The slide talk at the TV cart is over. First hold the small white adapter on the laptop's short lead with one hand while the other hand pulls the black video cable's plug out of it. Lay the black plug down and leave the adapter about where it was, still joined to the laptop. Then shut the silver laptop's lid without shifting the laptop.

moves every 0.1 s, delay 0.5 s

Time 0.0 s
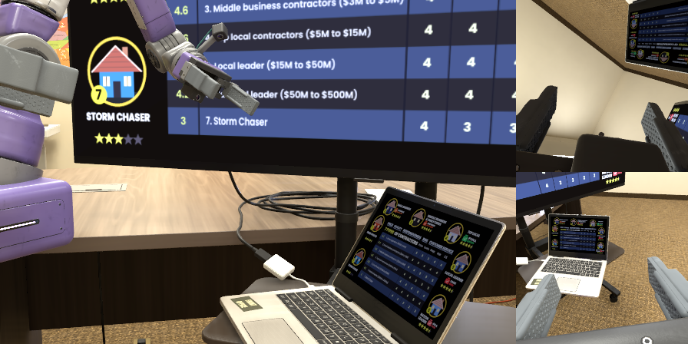C509 R456503375585528544549486414094e365424354 L490506490560541432562529573094e426423494

hold
R500502500 L500502500
R500507500e500506500 L500506500e500506500
R500513500e499513501 L500513500e499513499
R500519500e499519501 L500519500e499519499
R500523500e501522499 L500523500e501522501
R500527500e504524497 L500526500e503523503
R500524500e503522498 L500524500e502522502
R500521500e500521500 L500521500e501521501
R500520500e499520500 L500520500e500521500
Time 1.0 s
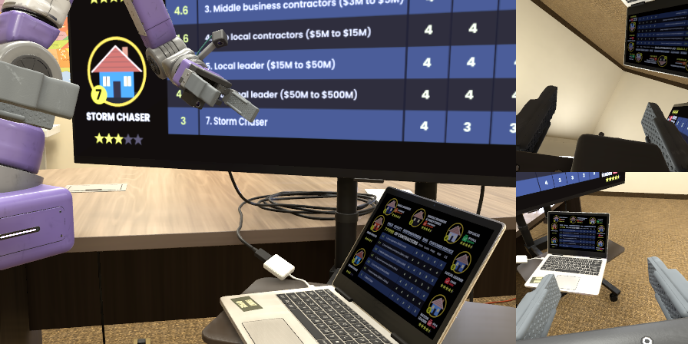C509 R456509375585528544549486414094e366429354 L490511490560541432562529573094e426428495

R500521500e500521500 L500521500e500521500
R500521500e500521500 L500521500e500521500
R500520500e500521500 L500521500e500521500
R500520500e499520500 L500520500e500520500
R500519500e499520501 L500520500e499520500
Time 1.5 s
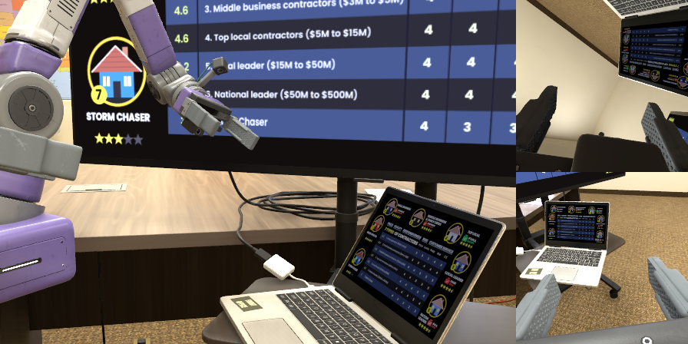C509 R456521375585528544549486414094e367441353 L490524490560541432562529572094e427440495

R500520500e499520501 L500520500e499520499
R500521500e500521501 L500520500e500521499
R500522500e500521500 L500521499e500521500
R500519500e498520501 L500519500e499520499
R500514500e494518504 L500515501e497518497
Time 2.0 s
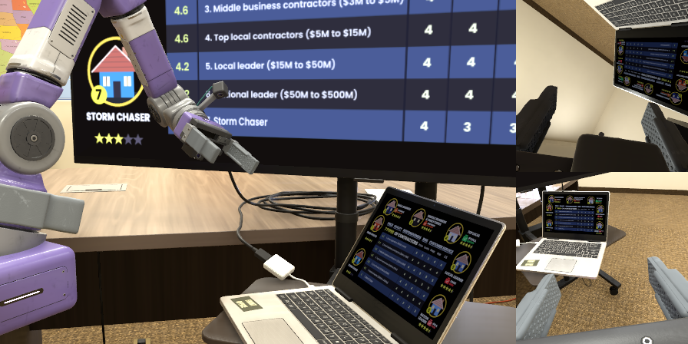C509 R456532375585528544549486414094e367453353 L490535490560541432562529572094e427451495

R500507500e495511503 L500507500e497511497
hold
hold
hold
hold
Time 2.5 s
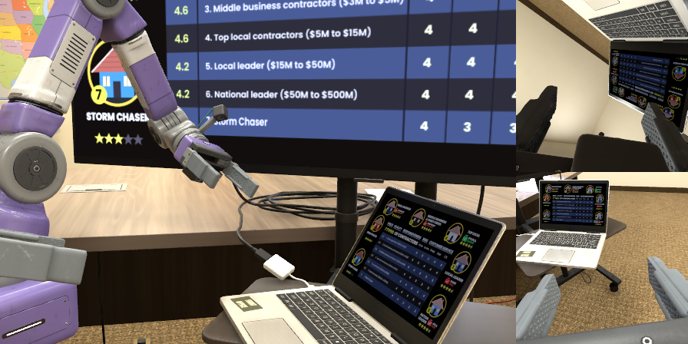C509 R456543375585528544549486414094e366463354 L490545490560541432562529572094e426462495

L500501500
R500501500 L500501499
L499502497501502500500
R499501500 L498502495501504499500
R499501500 L498503494502505499500
L496504489503508499500
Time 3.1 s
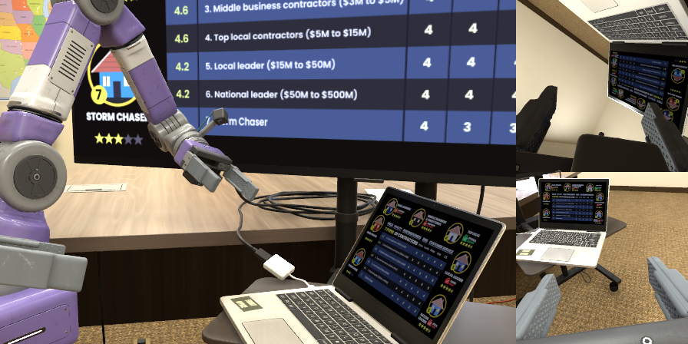C509 R457543375585528544549486414094e365464354 L490546490560541432562529573094e426462494

L494506483505513498500
L492507481506516497500
L493507483507517496500
L493507485507517496500
L494507486506518497500
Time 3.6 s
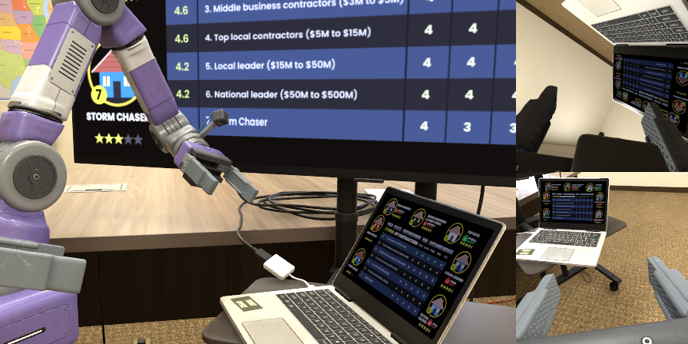C509 R456543375585528544549486414094e365464354 L489547488556542429567527569094e427463495

L494507488506518497500
L495507490506517496500
L495507491506517496500
L494507493505518496500
L495506494505518496466
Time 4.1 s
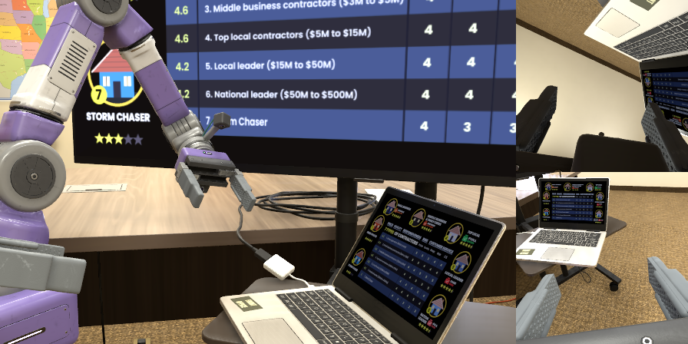C509 R456543375585528544549486414094e365464354 L486550479536548420586515549094e429464495

L496506495505517496500
L496506496505517496500
L496506497505518496500
L496506498504518497500
L497506500504518496500
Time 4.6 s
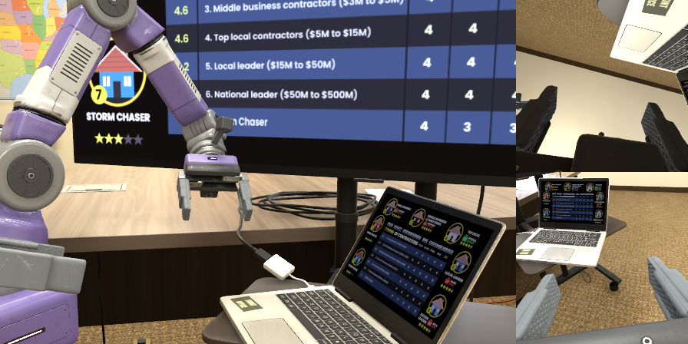C509 R456543375585528544549486414094e365464354 L483554474513555417598505519094e433466496

L498506501504518496500
L499506502504517496500
R502500501 L499506502504517496500
R504500502499499499500 L500506504504518496500
R508501504497498499500 L501505506504518497500
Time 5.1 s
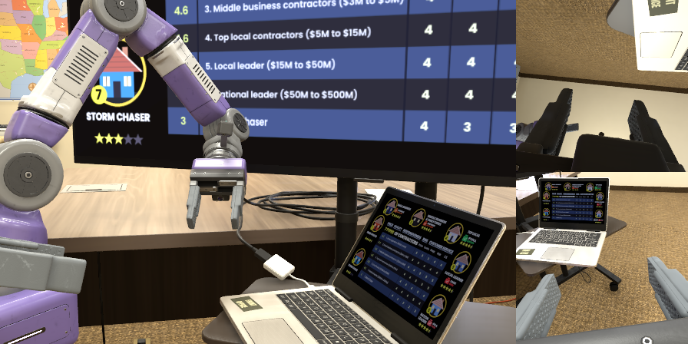C509 R456543375585528544549486414094e365464354 L481557472490562422599498486060e438468497

R511501506496497499500 L501506507503518497500
R519501512493495498500 L502506507503518496500e509508503
R530502519490492496500 L503506508503518497500
R528503518490492496500 L503504508503514498500
R515502509 L502502503502507499500e503504505
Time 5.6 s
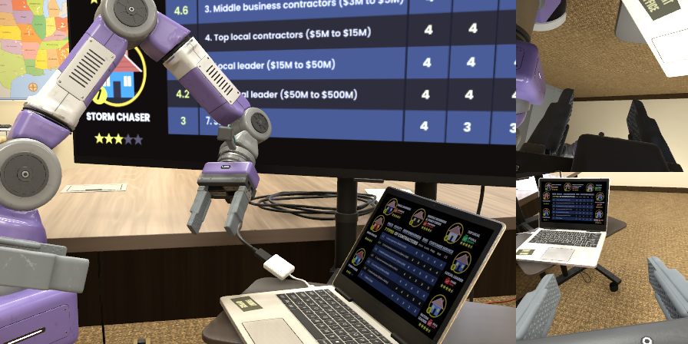C509 R457543375585528545550485415094e367465354 L480560474471569434588493454060e443471498

hold
Le497503509
Le496504511
R508501508497498499460 L502502503500504499500
R522503522492494497460 L503504507501511498500
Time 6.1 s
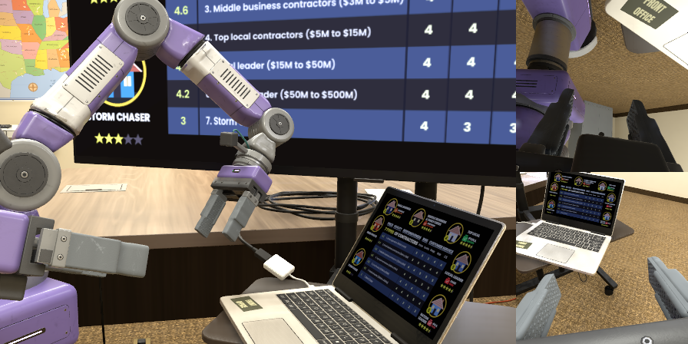C509 R469545383581531550558471424094e376467354 L482563477457574448571492430060e447475499

R533506534489491496460 L506506510503517498500
R535507538489491495460 L508507512503519498500
R532507541489492495472 L508506513503519497500
R528507544490493496500 L508506513503518497500
R524508546490493496500 L509506514503518498500
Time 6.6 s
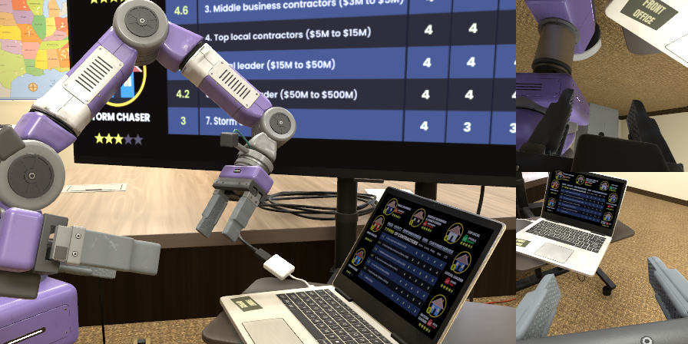C509 R471545385580531551559467426094e380468354 L482563478455575451567491426060e447477503

R522509547490493496500 L511507515504518498500
R520509548491493497500 L512507516504518498500e512512501
R518509549491493497500 L513507515503519498500
R514510549491493496500 L514508517503519499500
R510511550492494496500 L515508516504518499500
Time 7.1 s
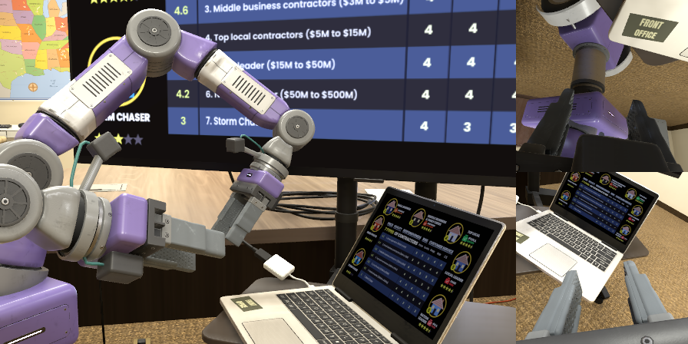C509 R488549407575535556566449445046e398472362 L486567485446579472538494408060e454482502

R507510551492494497500 L516508516504518499500
R506510551492494497500 L516508517504519499500
R505511551492494497500 L518508517504518500500
R503512551492494497500 L520508516505518500500
R500511551491494496500 L520509516505518500500
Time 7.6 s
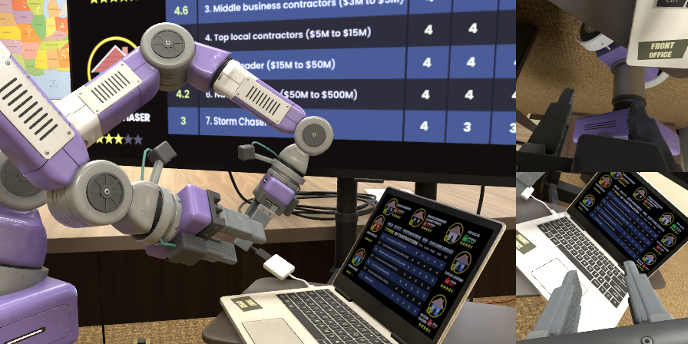C509 R498554433569540560568436464046e411476379 L493571494442582497504499400060e461489501

R496511551491494496500 L520508515505518500500
R494512551491493497500 L521508515505518500500
R493513550492493497500 L521508515505519500500
R492513550492493496500 L518507513505516500500
R490513550491493496500 L513505509503511500500
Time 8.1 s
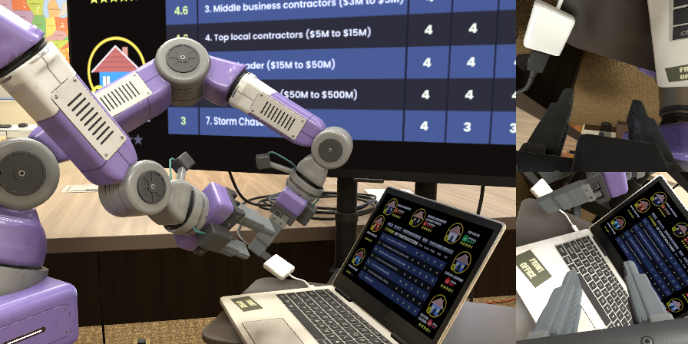C509 R500560461565545561567428482046e416481401 L502575503446581523471507405060e468496498

R488513549490493496500 L508503505502506500500e502506501
R486513549490493496500 L505502504501504500500e500505504
R489511539492494497500 L503501503e500504504
R495506519 L501500501500501500500
hold
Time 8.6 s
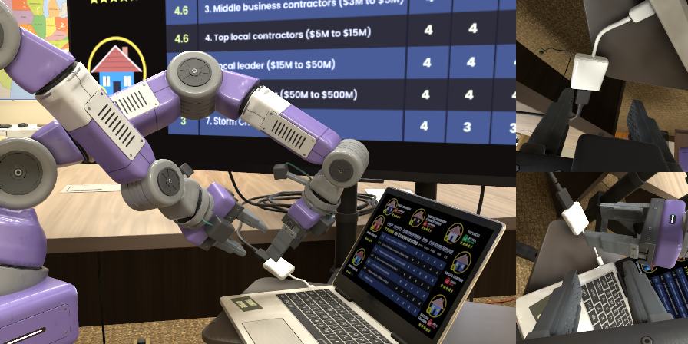C509 R496567489560551561563423502046e415487424 L513579510456578545443514419060e472500495

hold
hold
hold
hold
R507510514500498500500 L500505503500500499500
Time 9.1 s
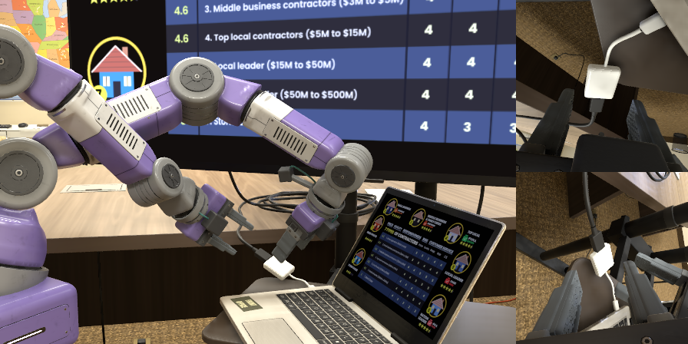C509 R491572507557556560558421518046e412493435 L515580512458577548438515423060e473502496

R515521528500495500500 L499510506
R519527532500494500500 L496516510
R519524530501495500500 L492517510
R517520526 L490517510
R517516520 L491515510
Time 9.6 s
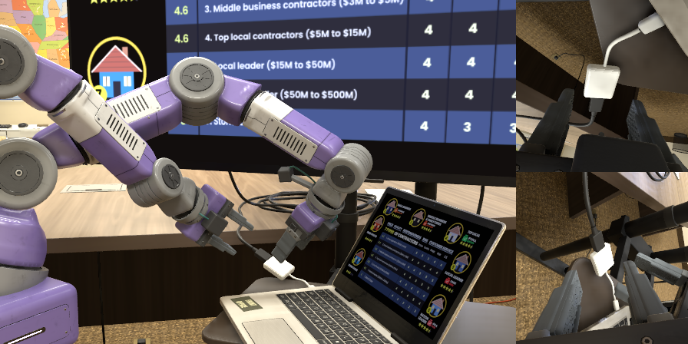C509 R492573509557556561558421519046e413495435 L514580512459578548438515423060e472502496

R513511514 L494512508
R509508507 L496508506
R504504503 L497504503
hold
hold
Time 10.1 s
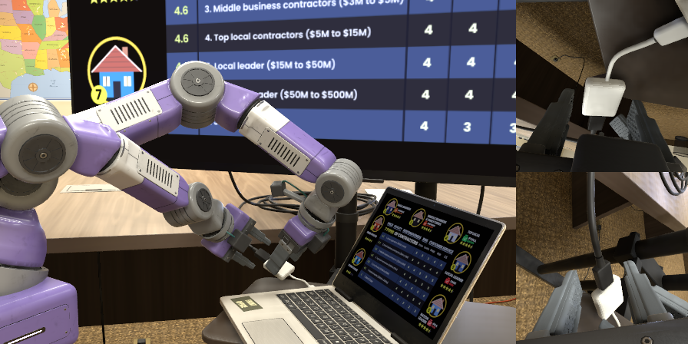C509 R501585524552556565557421522046e426523434 L511589517459578548438515423060e472504499

R500500500500500500460 L501500499500500500460
R500500500500501500460 L501500500500500500460
R500500500500501500460 L500500500500500500460
hold
R501500500500500500466 L500500500500500500460
L500500500500500500490
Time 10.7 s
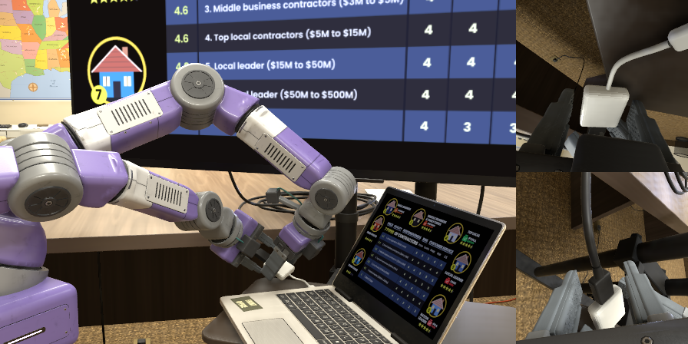C509 R504587526552556565557421522046e426531435 L509591519459578548438515423060e472505500

L500500500500500500490
L500500499500500500490
hold
hold
hold
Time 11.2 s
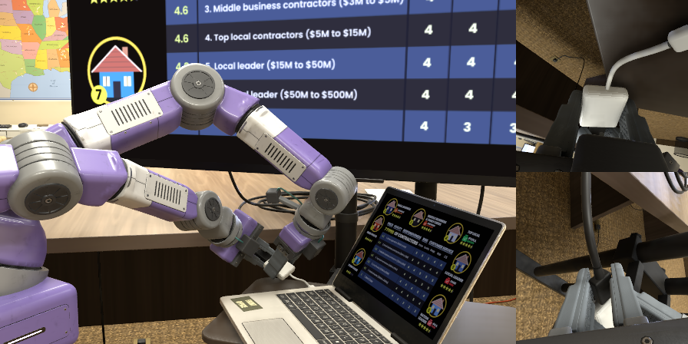C509 R504587526553556564557421522021e426531435 L510591519459578548438515423043e472505500

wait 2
R498498501500499500500 L502500498
R497496502501499500500 L504499496500500499500
R497493503501498500500 L506499494499501498500
R495492505501498500500 L508499492
R492491508502498501500 L509500491498501497500
R490492510 L509502491497501497500
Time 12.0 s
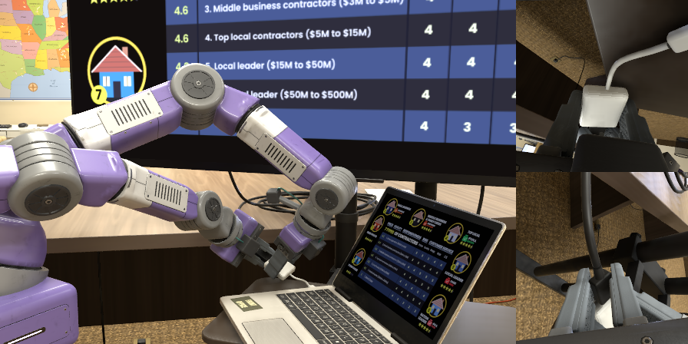C509 R504587526553556564557421522021e426531435 L510591519459577548438515423042e472505500

R492493508501498500500 L505500494498501498500
R494495505501498500500 L503500497
R494496505 L503500498499500499500
R494496505 L503500498499500499500
R493496506
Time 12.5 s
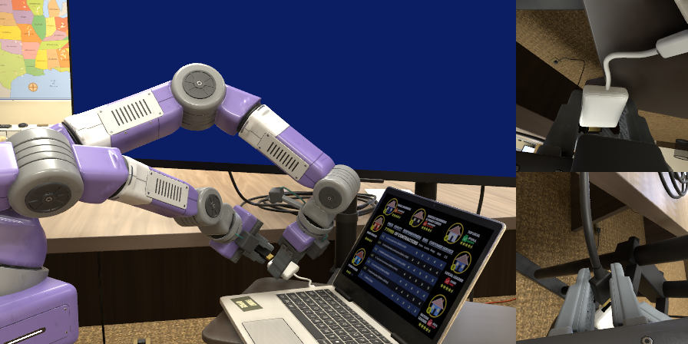C509 R502584528551555566557421522021e426529434 L512591516461579547438516423042e472505499

R493495505501500500500
R492496505
R491495506
R491495507
R491495507
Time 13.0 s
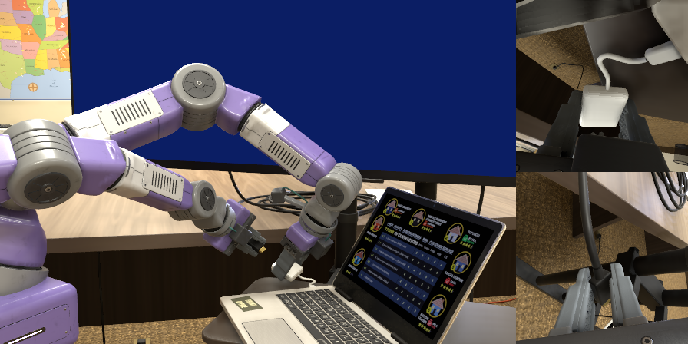C509 R498582531550554568557421522021e425526435 L514591515463581546438516423042e472505499

R495497504
hold
hold
hold
R497500494497500501500 L498501500494501498500
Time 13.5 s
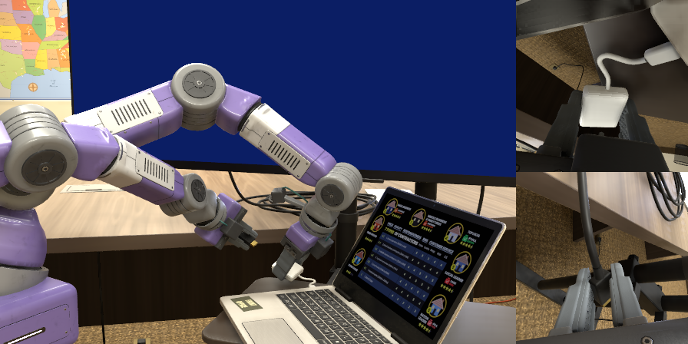C509 R494579534550554568557421522021e422521438 L514591515463580546438516423042e472505499

R495500486494501502500 L495502501488503496500
R492500478491502502500 L493503503484504495500
R489501472489503503500 L492503502483504495500e479489523
R489501469488504503500 L492503502482504495500
R489501470488503503500 L493503502482503495500
R491501475490502503500 L495504502488502496500
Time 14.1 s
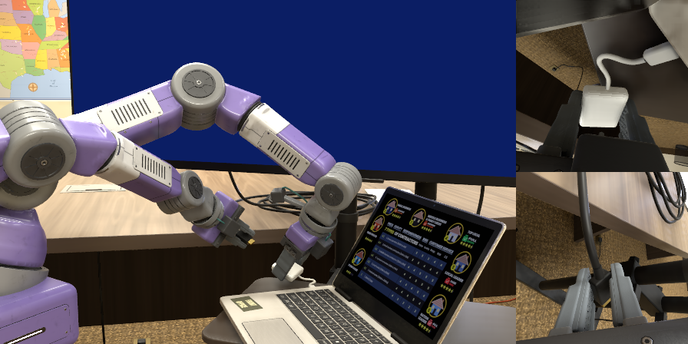C509 R493579532549556566557422524021e422517438 L513591515465584542438512423042e470502502

R494501481493502502500 L497506501494501498520
R497501490496501501500
hold
L500500500500500500500
hold
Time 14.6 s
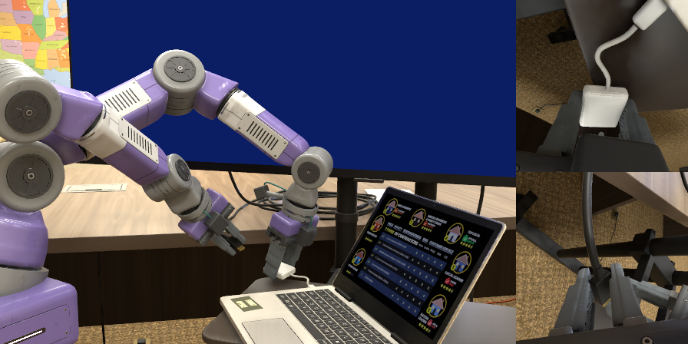C509 R488580517550570551562430535021e418503435 L509593516475596516433495426042e459498512

hold
hold
hold
L502490499
R500500499 L506479497
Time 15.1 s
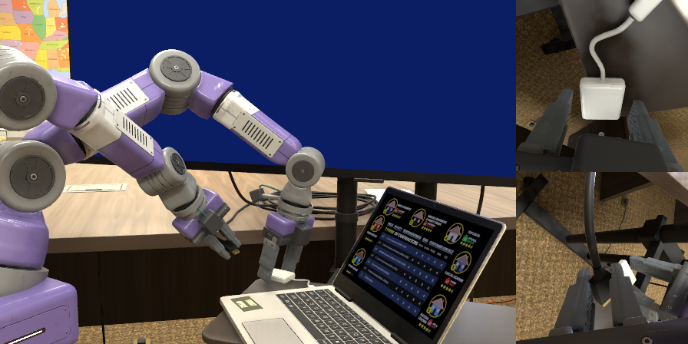C509 R487580514549573547564433538021e418501434 L509594516477596513432494427062e459498513

R505502496 L512469492500498498500
R511505492 L517466487499494495460
R518509487e511511491 L523467482499490492460
R523512483 L527470480498487490460
R526513482 L529472478498485488500
R524513482 L530472477498485487500
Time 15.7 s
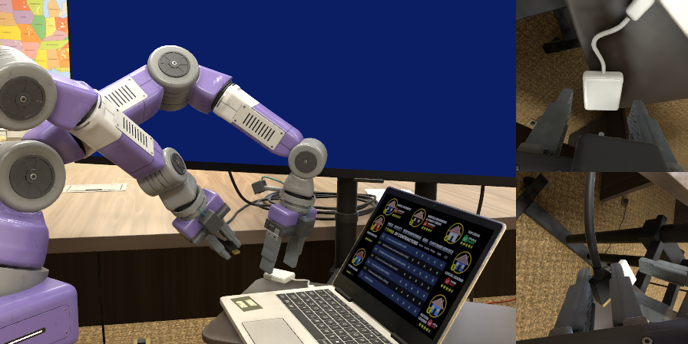C509 R487580513549573547564433538021e418501434 L511586515477597513433494426062e458495511

R517512487 L530471477498485487460
R510511493 L530471478498485488473e501494492
R504509498 L530472478498485488500
R501506499500500500513 L530474478498485488500
R500504499 L531474477498485488500
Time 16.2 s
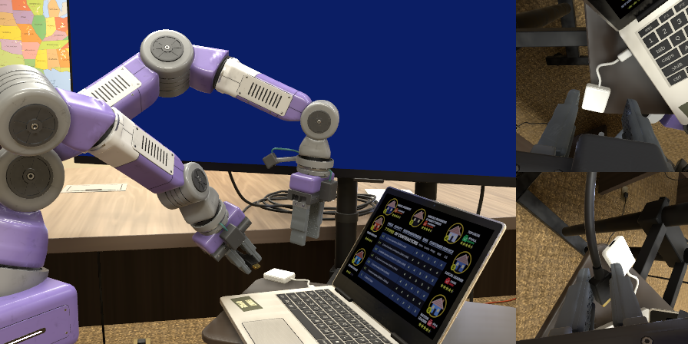C509 R499586505549574547564433538021e426510427 L526570504494600507452503412034e458488505

L533475477498485487500
L533477477498485487500
L533477476498486488500
L532476477498486488500
L533477479498485487500
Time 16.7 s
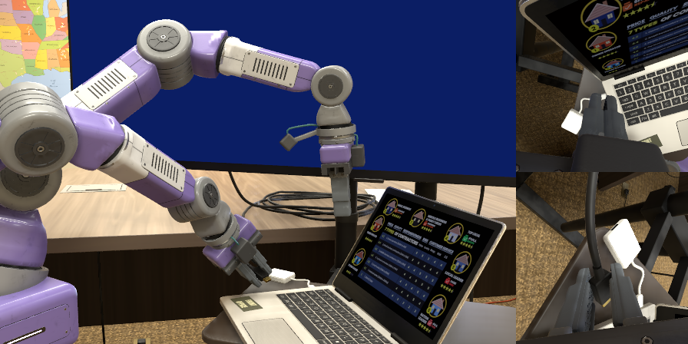C509 R502590503549573547564433538021e428514426 L542555492515599505480508402004e460486499

L534483486498485487500
L534491493498485488500
L529498500499488490500
L522501504499491492500e510513495
L512502504
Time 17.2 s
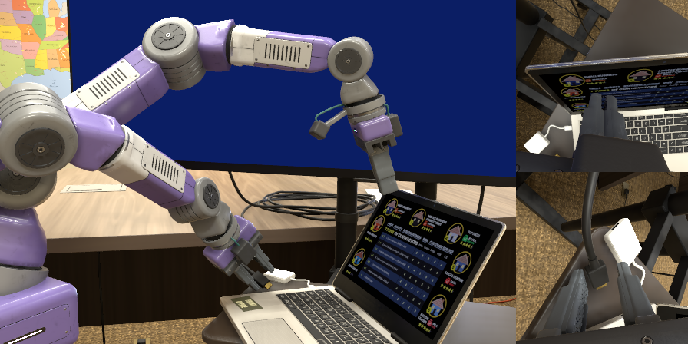C509 R502590503549573547564433538034e428514426 L560542480536593508509505401004e465486489

hold
hold
hold
R496493496
R492487491499500500500
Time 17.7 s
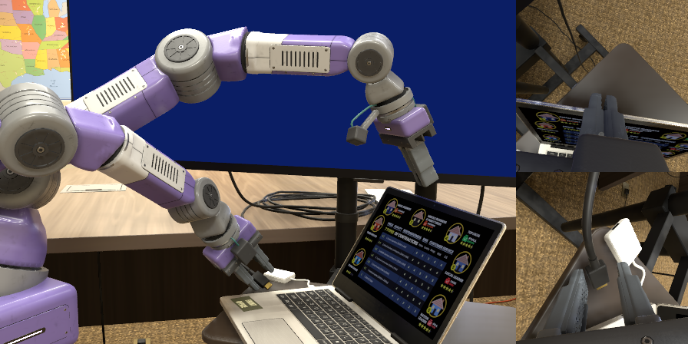C509 R502590503549573547564433538034e428514426 L573540479548587514529500404004e471493484

R489483487496499498500
R488486484494497497500
R493490489495498498500
R498497495e503498491
Re509507487
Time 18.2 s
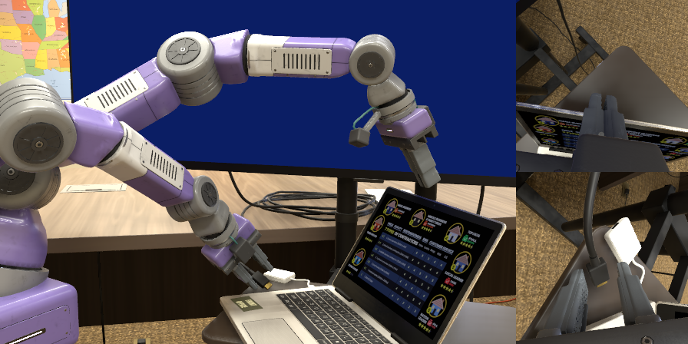C509 R500588501549574547564433538034e427510424 L573540479548587514529500404004e471493484

Re510509486
Re509510487
Re509511486
R500500498499499499473e508510486
R498498491493497497500e503500491
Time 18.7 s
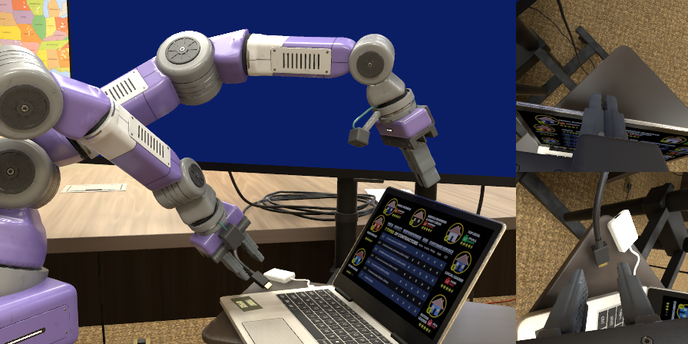C509 R497584497550575543561434544034e426503421 L573540479548587514529500404004e471492484

R496497483486494495500
R495495480483493493500
R495497479483493493500 L500500500
R496496480484493493500
R497496480484493493500
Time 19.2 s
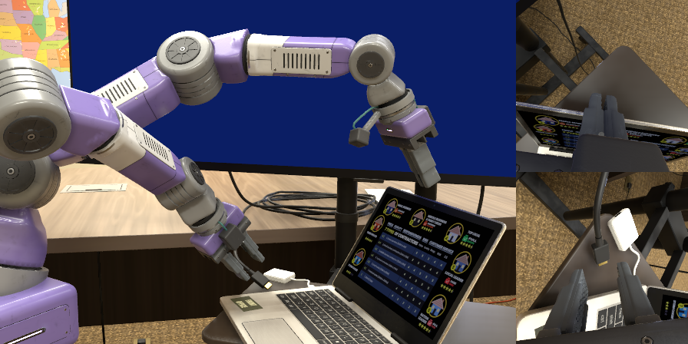C509 R497584495551576541559435548030e430507414 L573540479548587514529500404004e471492484

R497499483483494493500
R497502487483494493500
R499506493483493493500
R501509496483493493500 L500501500
R501511498483494493500 L502504501
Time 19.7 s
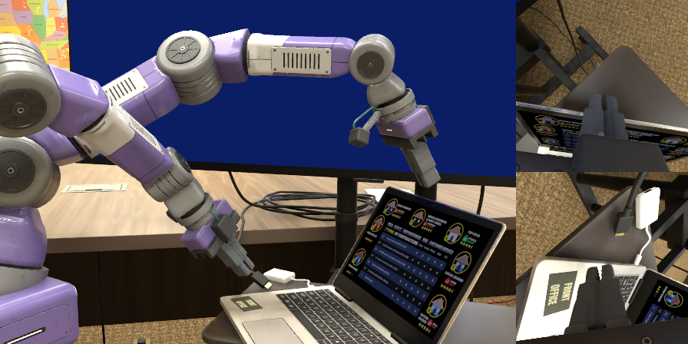C509 R495581484557578524542446573003e426499414 L573540479548587514529500404004e471492484

R501510498485494493500 L504508502
R501510499488495495500 L507513502
R501511499492497497500e501510507 L509517502
R500512500e505512501 L509518502
R500511500e505510498 L508517502
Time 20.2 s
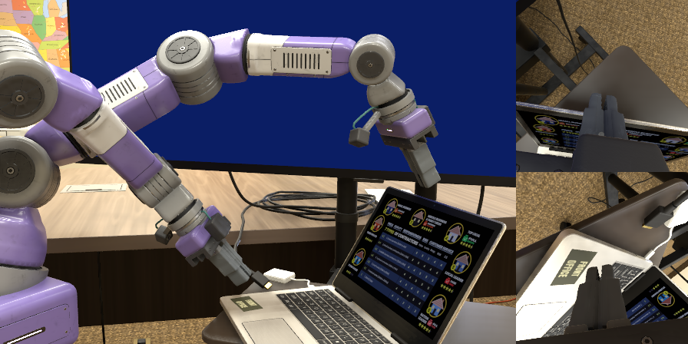C509 R494584480566575507526468591003e423499422 L573541479548587514529500404004e472493484

R500509500e504507499 L507513502
R500511500 L506510502
R500512500500500501500 L504506501
hold
hold
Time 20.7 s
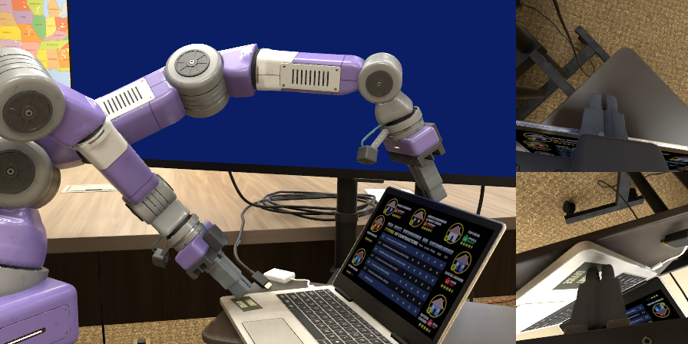C509 R494589480570572502520478595003e424504426 L577549481548587514529500404004e475499483

L500502499
L493501498
L486498496
L480492495
L476490494
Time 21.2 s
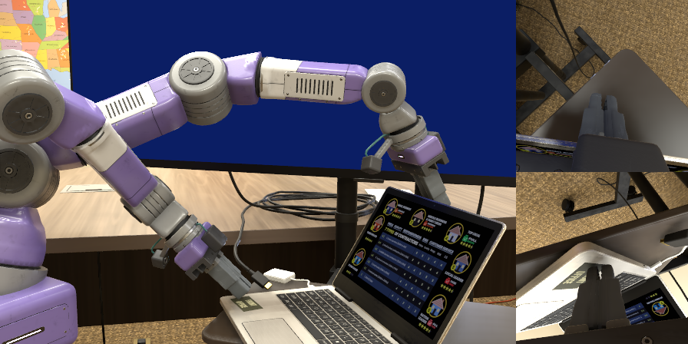C509 R494589480571571501520478596003e424504426 L579551481548587514529500404004e477501483

L470488492
L464488490
L458491489
L455496488500499502500
L453502487
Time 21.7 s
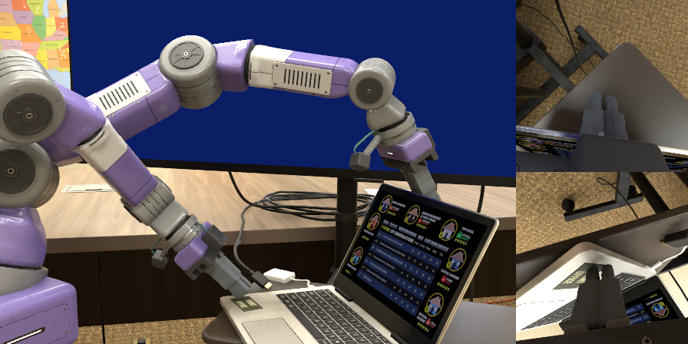C509 R494589480571571501520479596003e424504426 L571548479549586514528500404004e470491486

L452507486499500503500
L452514486499500503500
L453519487
L456522488499500503500
L459525489
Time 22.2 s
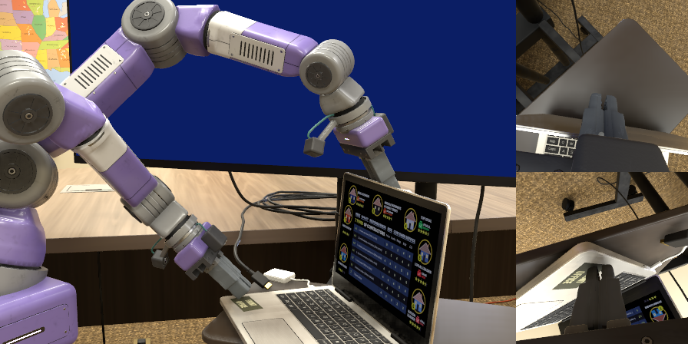C509 R494589480571571501520479596003e424504426 L550543472548586515529500404004e454474488

L464527490
L468528491500499502500
L471531492499499503500
R501510500 L474532492499500503500
R500504500 L478531494499500504500
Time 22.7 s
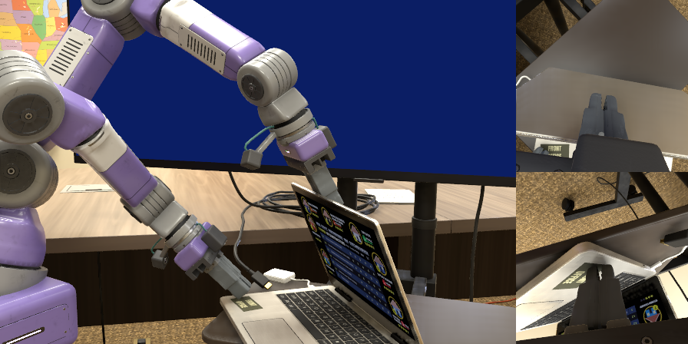C509 R494589480571571501520479596003e424504426 L527551465546588513528500404004e440465487

R499496500501499502500 L483528495499500504500
R490492501501494501500 L488523497e511507504
R480489501501488499500 L490519497499500502500
R472493501500483499500 L491520498499500503500
R470495502500481499500 L492522497
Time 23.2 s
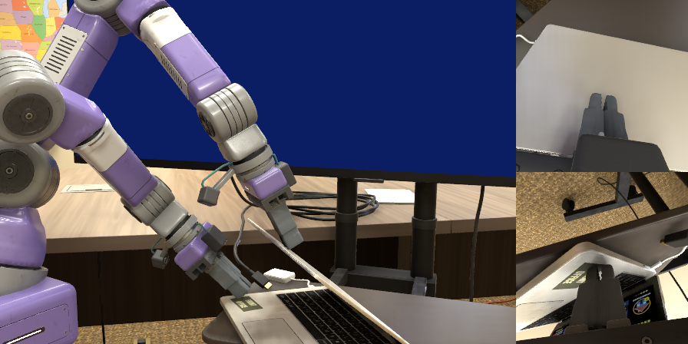C509 R494589480570571501520479596003e424504426 L512565461543589513529500404004e440465486

R471496502500482500500 L493524498500500502500
R473496502500484500500 L494525498499500503500
R480498501500488500500 L495524498499500503500
R488499501500493500500 L497523499
R495500501500497500500 L498521499500500502500
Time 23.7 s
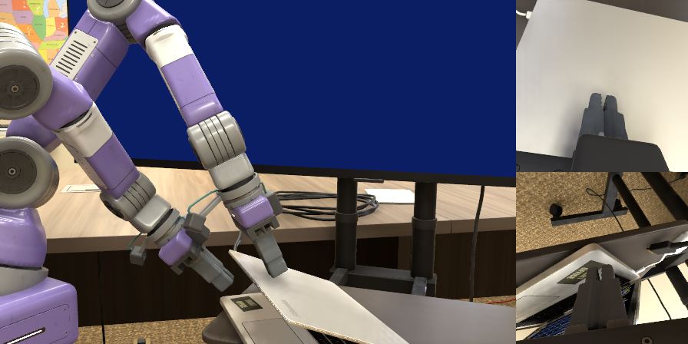C509 R484585480569571518497478598003e421494419 L508575460540591512529500404004e445468487

L499518500
L499514500
R500500500 L500510500
hold
hold
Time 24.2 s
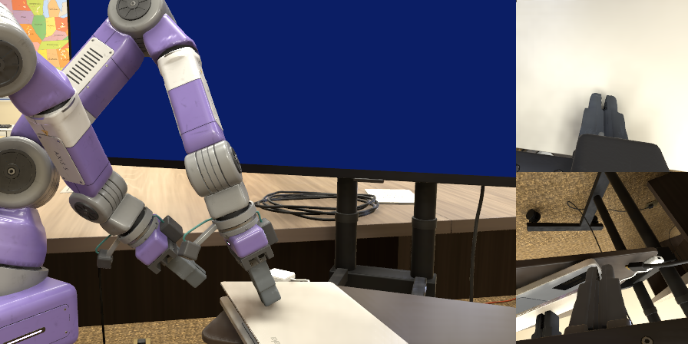C509 R474584481564570530479478595003e420489413 L505587459537592511529500404004e453474487

hold
hold
hold
R502501500
hold
hold
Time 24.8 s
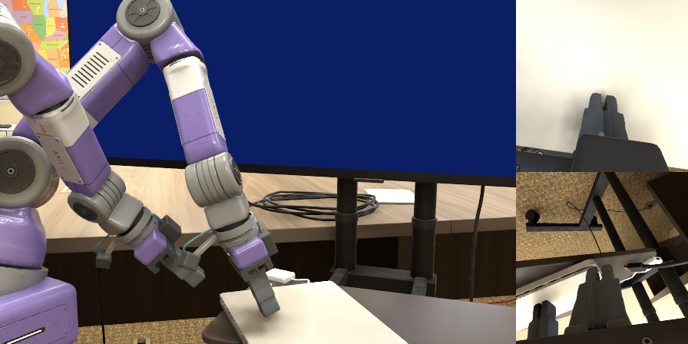C509 R474584481564570530479478595003e420489413 L505589459537592512529500404004e455475487

hold
L500500500
R501500500500500500540 L500492500
R499498499500500500540 L500477498
R497497499500500500540 L499464496499500500540
R495496498500500500540 L499458494500500500540
R494494497500500500540 L499456493500500500540
R494493497500500500540 L498454491500500500540
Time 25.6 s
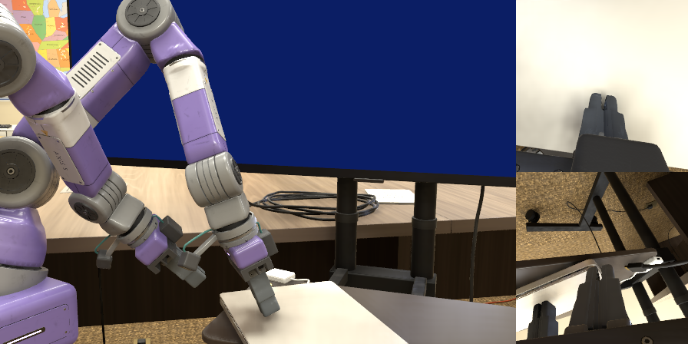C509 R475584481564570530479478595003e420489413 L505589459536593512529501404004e454474487

R494493497500500500540 L498455491500500500540
R495495498500500500527 L498464493500500501540
R497497499 L499475495500500501534
L500487498
R500499500
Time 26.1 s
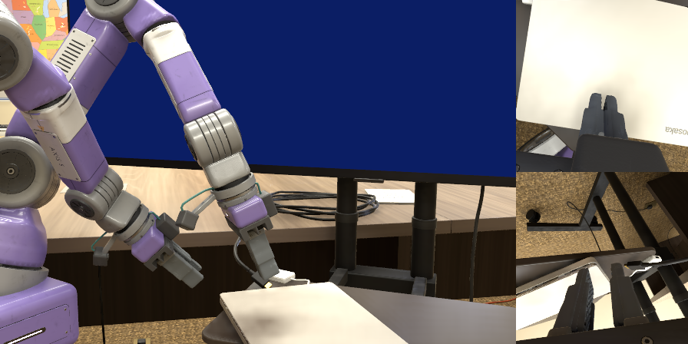C509 R472582480564570530479478595036e419486412 L505568456536593511529500404015e438464485

L500500500
hold
hold
hold
hold
